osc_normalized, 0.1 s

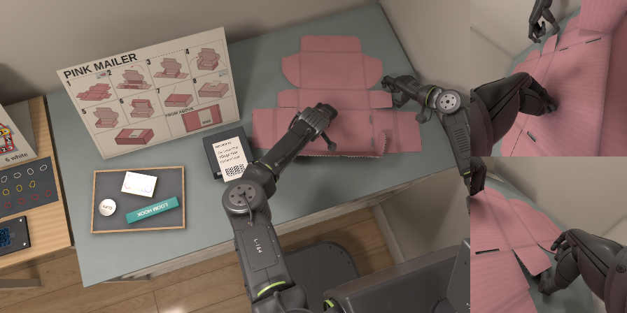R 557 -346 820, 21 24 -95, 93 24 27, 28, tips 9 12 90, 13 67 91, 5 37 62, -8 34 56, -18 33 50. L 530 -124 809, 2 -1 -100, -50 87 -2, 0, tips 11 -53 94, 16 -29 99, 5 -32 99, -10 -38 100, -23 -44 92. Base. Camera 202 270 1888, 28 -10 -95, -32 -95 0

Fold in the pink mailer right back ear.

[0.004, 0.018, 0.032, 0.013, -0.026, -0.005, 0.36, 0.000, 0.000, 0.000, 0.000, 0.000, 0.000, 0.000, 0.000, 0.000, 0.000, 0.000, 0.000, 0.000, 0.000, 0.000, 0.000, 0.000, 0.000, 0.000, 0.000, 0.000, 1.00, -0.002, 0.008, -0.002, 0.000, 0.000, 0.000, 0.000, 0.000, 0.000, 0.000, 0.000, 0.000, 0.000, 0.000, 0.000, 0.000, 0.000, 0.000]
